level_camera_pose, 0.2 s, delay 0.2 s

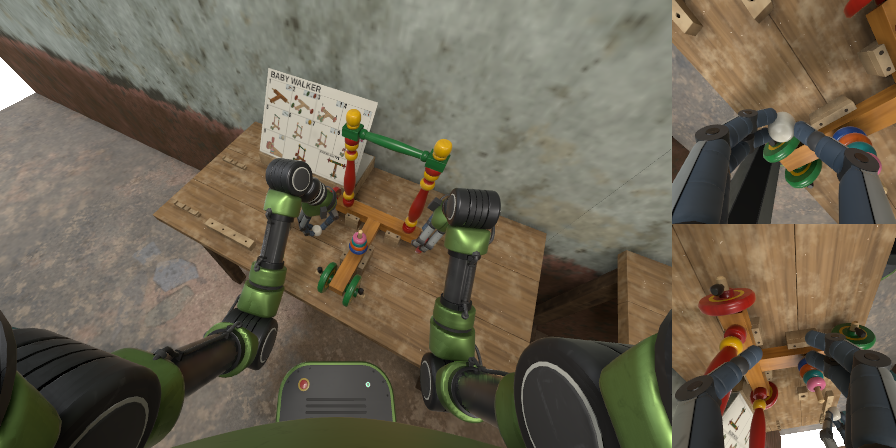R 233 635 368, -24 97 4, -49 -8 -87, 44, tips 0 -31 145, 12 30 147, -12 30 147. L -53 659 408, -10 99 -3, 94 10 33, 17, tips 0 17 143, 12 -15 146, -12 -19 146. Base. Head 0 57. Camera 841, 0 84 54, 100 0 0
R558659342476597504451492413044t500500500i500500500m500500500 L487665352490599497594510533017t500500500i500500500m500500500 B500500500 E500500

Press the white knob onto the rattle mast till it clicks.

Rt500501500m500499500 L510655349489599496593512535002t500474486i500524489m500525489
